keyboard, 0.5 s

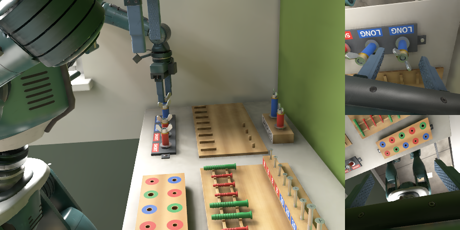R -50 104 650, 0 100 0, -18 0 -98, 110. L -53 389 1212, 0 100 0, 32 0 95, 64. Base. Camera 1333, -3 36 93, 100 7 0

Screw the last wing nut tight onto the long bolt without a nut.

L> x51
